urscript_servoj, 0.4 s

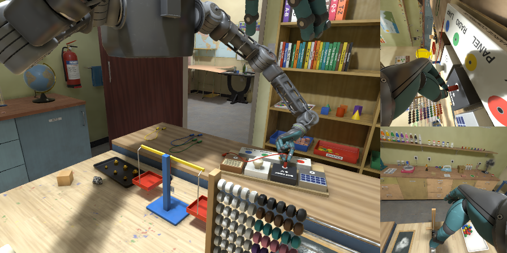R joints 59 46 -36 105 -123 82 -120, 616 -205 565, 10 44 -89, 98 -19 1, 96, tips 15 -12 123, 21 106 124, 4 106 125, -13 107 122. L joints 35 56 -78 53 -33 75 -19, 408 376 83, 48 -60 -65, 79 62 1, 0, tips 12 -37 124, 16 -53 126, 6 -45 63, -10 -43 56. Torso joints 571. Base. Camera 801 -549 539, -69 64 -33, 68 74 2
servoj([1.0350, 0.8006, -0.6289, 1.8285, -2.1453, 1.4262, -2.0987]) # right
rq_move(0) # right
set_thumb([0.015, -0.012, 0.123]) # right
set_index([0.021, 0.106, 0.124]) # right
set_middle([0.004, 0.106, 0.125]) # right
set_ring([-0.013, 0.107, 0.122]) # right
servoj([0.6026, 0.9704, -1.3646, 0.9257, -0.5785, 1.3022, -0.3234]) # left
rq_move(255) # left
set_thumb([0.012, -0.037, 0.124]) # left
set_index([0.016, -0.053, 0.126]) # left
set_middle([0.006, -0.045, 0.063]) # left
set_ring([-0.010, -0.043, 0.056]) # left
set_torso([0.571])
set_base([0.000, 0.000, 0.0000])

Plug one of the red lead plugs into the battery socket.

servoj([0.5933, 0.9691, -1.3654, 0.9282, -0.5789, 1.2920, -0.3279]) # left
set_thumb([0.016, -0.049, 0.120]) # left
set_index([0.019, -0.040, 0.121]) # left
set_ring([-0.010, -0.044, 0.056]) # left
